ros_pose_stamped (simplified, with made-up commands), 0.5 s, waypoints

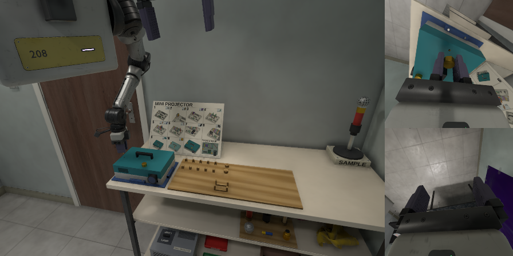R 437 50 651, 5 14 -99, 91 40 11, 94. L -138 237 132, 1 0 -100, -60 80 0, 22. Base. Camera 702 -264 640, -56 72 -41, 80 60 -4
right_pose: {position: {x: 0.4367, y: 0.0505, z: 0.6509}, orientation: {x: -0.544, y: -0.835, z: -0.073, w: 0.015}}
right_gripper: {position: 0.0940}
left_pose: {position: {x: -0.1381, y: 0.2366, z: 0.1316}, orientation: {x: -0.316, y: 0.949, z: 0.000, w: 0.003}}
left_gripper: {position: 0.0222}
base: {forward: 0.0000, left: 0.0000, turn_left: 0.000}

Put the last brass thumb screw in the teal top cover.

right_pose: {position: {x: 0.4365, y: 0.0504, z: 0.6514}, orientation: {x: -0.544, y: -0.835, z: -0.073, w: 0.015}}
left_pose: {position: {x: -0.1381, y: 0.2366, z: 0.1176}, orientation: {x: -0.316, y: 0.949, z: 0.000, w: 0.001}}
left_gripper: {position: 0.0164}
base: {forward: 0.0000, left: -0.0001, turn_left: 0.000}
